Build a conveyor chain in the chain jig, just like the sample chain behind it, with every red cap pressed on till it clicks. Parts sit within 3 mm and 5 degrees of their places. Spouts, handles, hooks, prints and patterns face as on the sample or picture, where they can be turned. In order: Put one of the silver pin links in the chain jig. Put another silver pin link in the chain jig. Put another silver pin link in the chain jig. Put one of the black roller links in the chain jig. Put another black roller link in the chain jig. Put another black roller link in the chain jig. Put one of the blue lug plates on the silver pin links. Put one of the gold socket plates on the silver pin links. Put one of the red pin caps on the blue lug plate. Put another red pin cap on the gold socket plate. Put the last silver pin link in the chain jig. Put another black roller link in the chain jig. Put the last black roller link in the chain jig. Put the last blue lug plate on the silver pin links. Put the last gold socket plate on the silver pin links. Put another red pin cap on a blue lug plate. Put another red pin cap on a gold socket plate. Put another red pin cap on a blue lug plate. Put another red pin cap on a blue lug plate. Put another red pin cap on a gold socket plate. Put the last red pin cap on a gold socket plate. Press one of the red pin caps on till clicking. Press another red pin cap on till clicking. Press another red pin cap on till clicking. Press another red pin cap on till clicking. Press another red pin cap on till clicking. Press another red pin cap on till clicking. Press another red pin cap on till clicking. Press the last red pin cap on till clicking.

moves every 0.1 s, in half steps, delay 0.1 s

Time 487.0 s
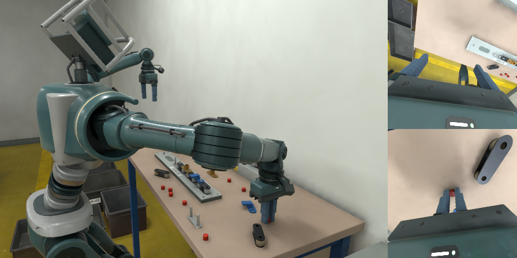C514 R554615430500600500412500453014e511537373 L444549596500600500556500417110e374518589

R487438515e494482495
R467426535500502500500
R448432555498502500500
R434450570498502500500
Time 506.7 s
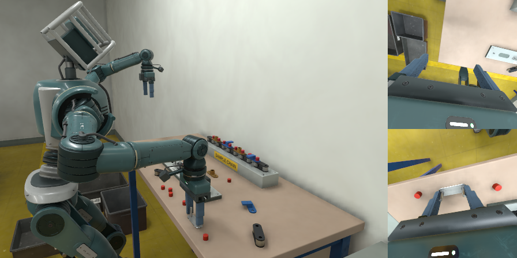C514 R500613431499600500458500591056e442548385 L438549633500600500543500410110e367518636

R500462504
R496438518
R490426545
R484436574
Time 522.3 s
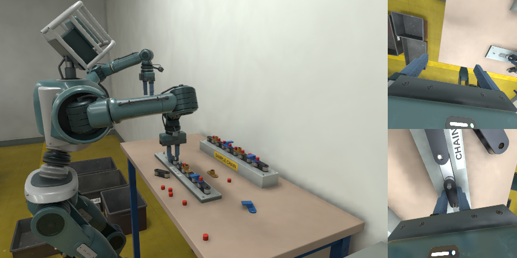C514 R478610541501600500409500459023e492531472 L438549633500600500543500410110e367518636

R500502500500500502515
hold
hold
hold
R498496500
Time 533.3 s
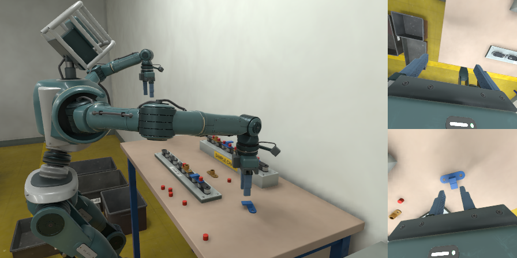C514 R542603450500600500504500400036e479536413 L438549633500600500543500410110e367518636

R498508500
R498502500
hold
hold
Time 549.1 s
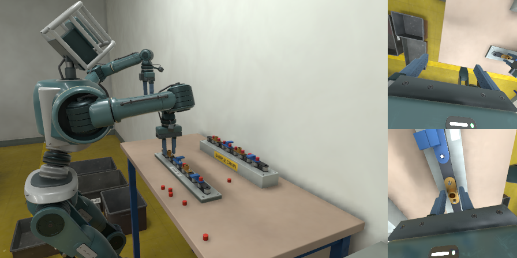C514 R473604552501600500409500458031e490529481 L438549633500600500543500410110e367518636

R514462447
R521472416500498500500e513474415
R526486399e512482399
R527496395e507494393
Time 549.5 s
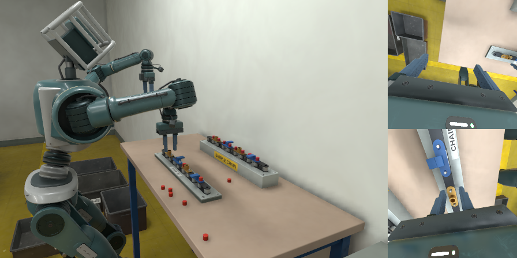C514 R476597539501600500410501457031e492525465 L438549633500600500543500410110e367518636

R527500395e499498396
R527500395
R527500395498498500500
R527500395
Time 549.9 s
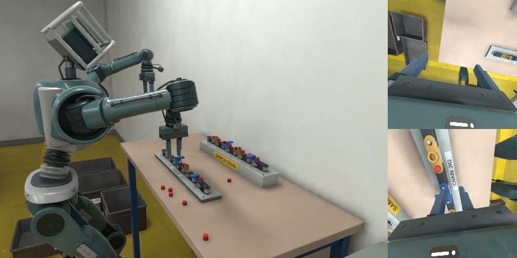C514 R482597517500600500410500457031e491525442 L438549633500600500543500410110e367518636

R527500395
R525502396e459512393
R525500396e449510398
R528500397
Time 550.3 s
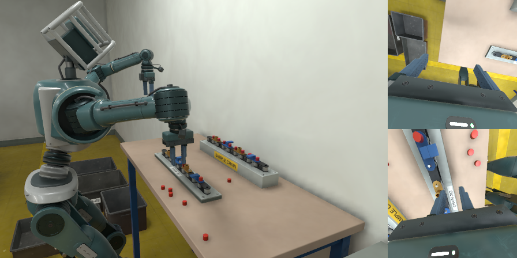C514 R487597495500600500410500456031e482528419 L438549633500600500543500410110e367518636

R528500397498498500500
R527498395
R525500394
R527500395
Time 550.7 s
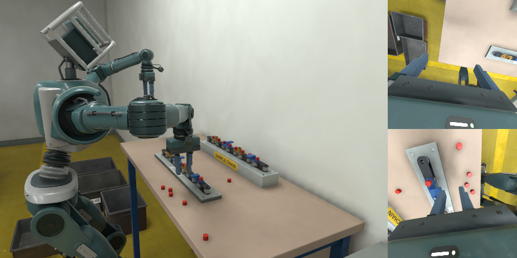C514 R492597473499600500411500455031e468535400 L438549633500600500543500410110e367519636

R527500395
R527498395498498498500
R525500394
R525500396
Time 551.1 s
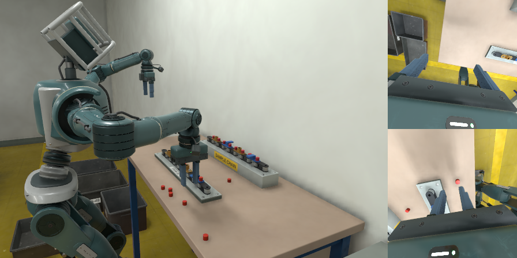C514 R497597454500600501411500454031e456540391 L438549633500600500543500410110e367519636

R527500395
R525500396
R525500396e459522487
R526504398500498500500
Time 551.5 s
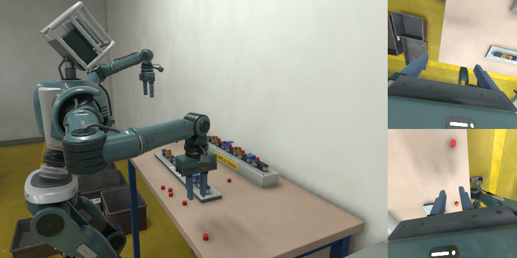C514 R503597429500600501411500454031e441547385 L438549633500600500543500410110e367518636

R523518410
R518532426498498500500
R510536455
R504534480
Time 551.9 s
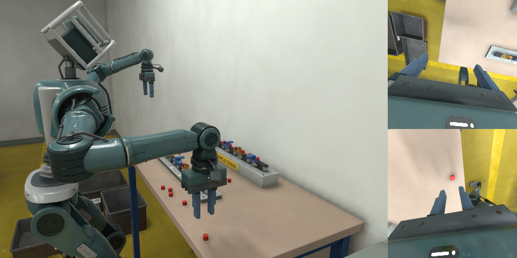C514 R507602412499600501412500453031e438548384 L438549633500600500543500410110e367518636

R500526496
R500514500
R500506502
hold
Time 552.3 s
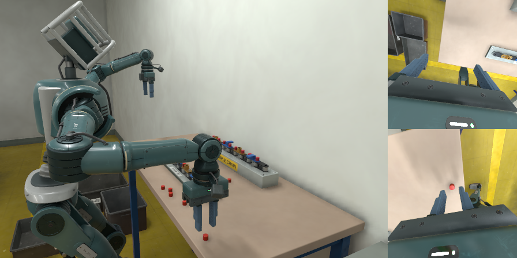C514 R507606410500600501412500453031e438548384 L438549633500600500543500410110e367518636

hold
hold
hold
R502512500502500500497
R502526500
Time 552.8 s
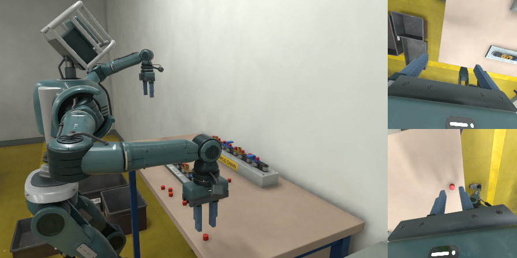C514 R507607410500600501412500453030e438548384 L438549633500600500543500410110e367518636

R500534500e504504502
R500532500e504504502
R500524500e500502500
R500516500e500500500
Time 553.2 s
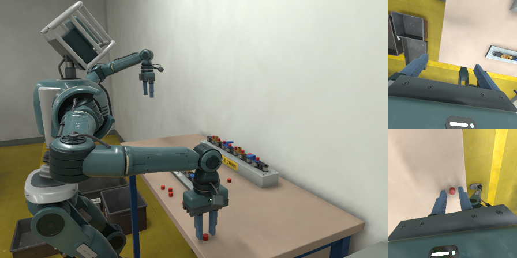C514 R507614410500600501412500453028e438548384 L438549633500600500543500410110e367518636

R500510500
hold
hold
hold
R500498500500500500471
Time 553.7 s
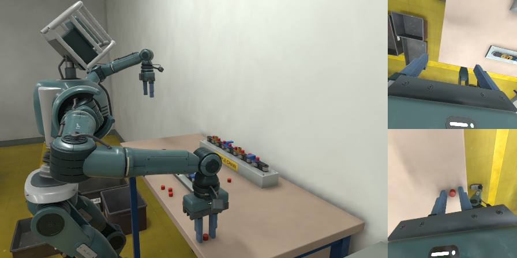C514 R507615410500600501412500453028e438548384 L438549633500600500543500410110e367518636

hold
R500500500
hold
hold
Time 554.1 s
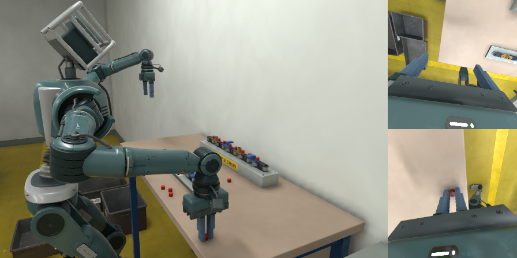C514 R507615410500600501412500453013e438548384 L438549633500600500543500410110e367518636

hold
R500488500
R500462502
R498438520
R496426549
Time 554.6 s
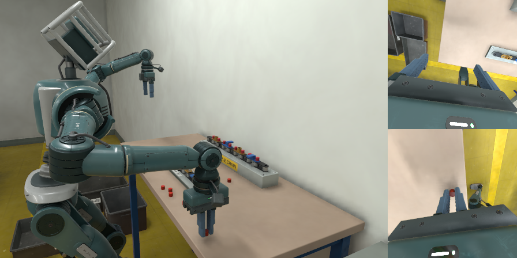C514 R507610411500600501412501453013e438548384 L438549633500600500543500410110e367518636

R494432577498502500500
R494450597
R491472609500502502500
R491486613502502502500
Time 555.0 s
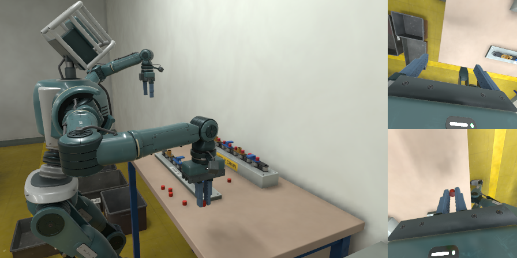C514 R506597431500600500411500454013e446544387 L438549633500600500543500410110e367518636

R491494613502502500500
R491498613502502500500
R489500613e570466546
R489500613500502500500e573462552
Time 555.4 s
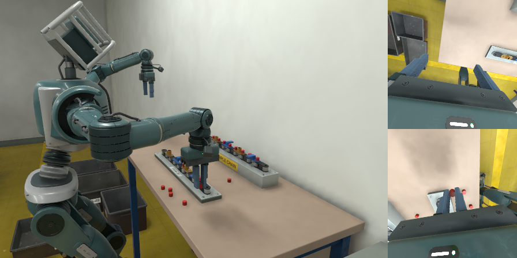C514 R504596454499600500411499455013e460538394 L438549633500600500543500410110e367518636

R491498613e576462564
R489502613502502500500e572464572
R491502609502502500500
R492504599502502502500
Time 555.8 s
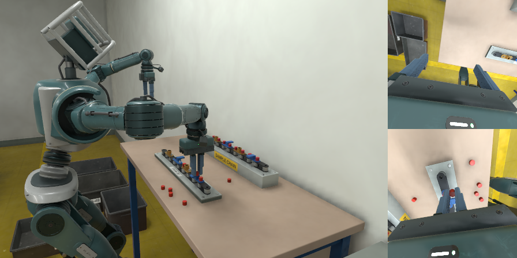C514 R502596477500600499410500457013e475530409 L438549633500600500543500410110e367518636

R493506581
R495508557502502500500
R497510532
R501510512
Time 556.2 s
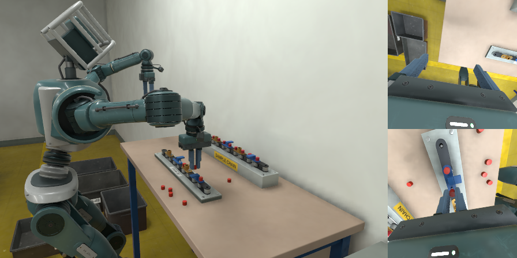C514 R501597490500600500409500458013e483528420 L438549633500600500543500410110e367518636

R502508502500500500500
hold
hold
hold
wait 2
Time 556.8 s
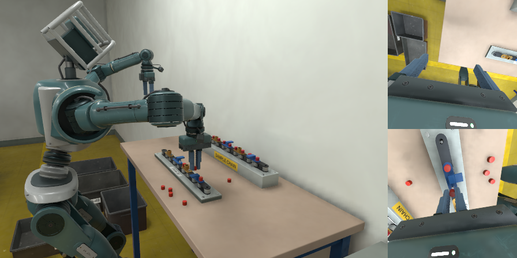C514 R501599491500600500409500458013e483529420 L438549633500600500543500410110e367518636

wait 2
R500510498
R498520496
R498522496
R500518498
R500516500
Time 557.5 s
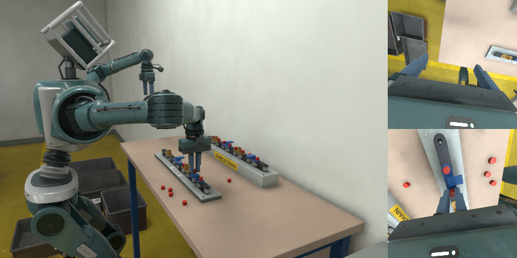C514 R501602490500600500409500458013e483530420 L438549633500600500543500410110e367518636

R500514500
R500510500
hold
hold
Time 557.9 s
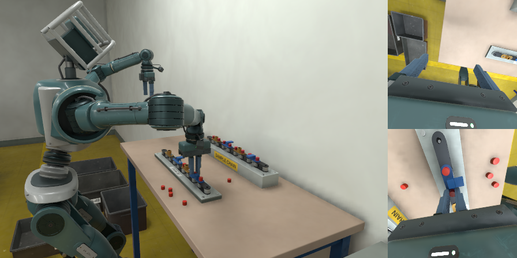C514 R501604490500600500409500458013e483531420 L438549633500600500543500410110e367518636

hold
R500504500498500500515
hold
hold
hold
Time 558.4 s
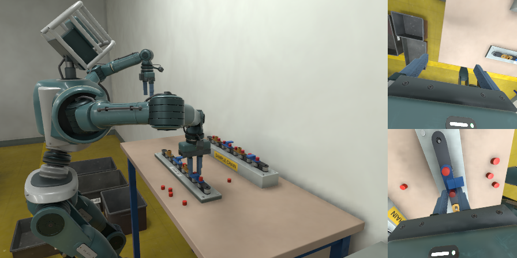C514 R501605490500600499409499458028e484531421 L438549633500600500543500410110e367518636

R500488500
R500468500
R494458480
R488464447500498500500e463490445
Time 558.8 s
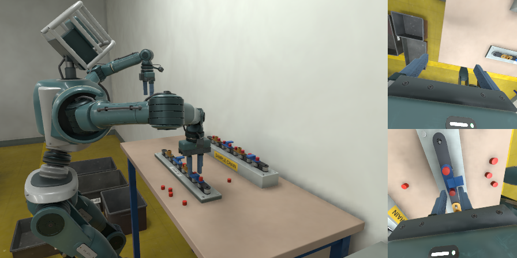C514 R501600490500600499409500458028e482530419 L438549633500600500543500410110e367518636

R481480419500496502500
R478490409
R478500409500496500500
R478506409
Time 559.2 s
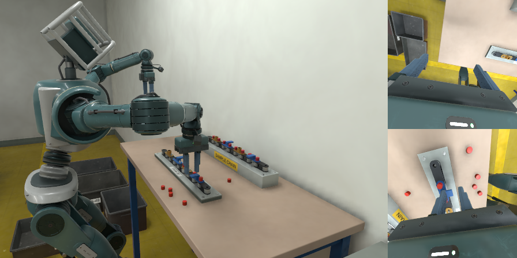C514 R498596476499600500410499456028e473531406 L438549633500600500543500410110e367518636

R481516415500496500500
R484530429
R488538449498498500500
R492536475498498500500
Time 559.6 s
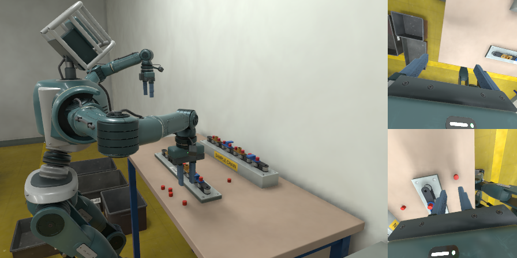C514 R493601457499600501411500454028e456540392 L438549633500600500543500410110e367518636

R497528492
R500518500
R500510500
hold
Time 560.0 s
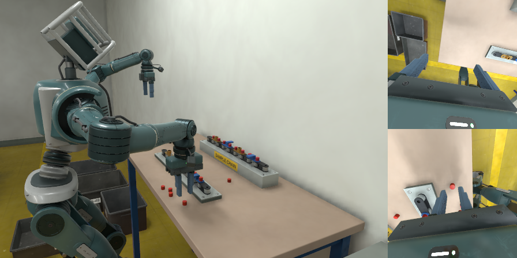C514 R492606455499600500412499453028e456541391 L438549633500600500543500410110e367518636

hold
hold
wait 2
R502512500
R502526500502500500500
